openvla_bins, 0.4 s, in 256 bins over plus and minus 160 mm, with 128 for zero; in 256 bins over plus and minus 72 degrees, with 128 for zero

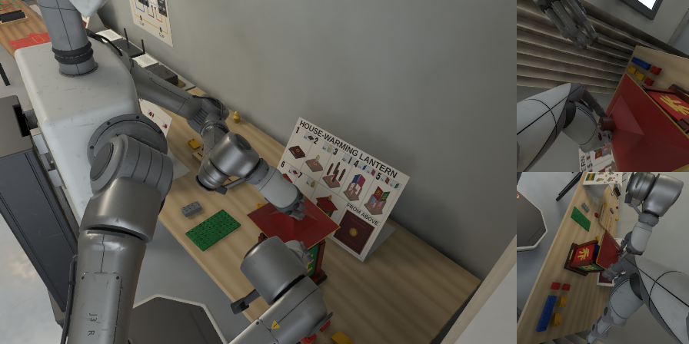R 93 229 793, 51 67 54, -17 -54 82, 104, tips 9 -10 133, 25 112 135, 7 113 135, -11 113 131. L 93 94 1009, 45 33 83, -65 -52 56, 12, tips 15 -30 133, 19 -69 136, 7 -48 68, -11 -47 60. Base. Camera 1031, 1 -74 -67

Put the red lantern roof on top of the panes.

128 128 128 128 128 128 255 128 128 128 128 128 128 128 128 128 128 128 128 127 139 133 128 128 128 0 128 128 128 128 128 128 128 128 128 128 128 128 128 128 128
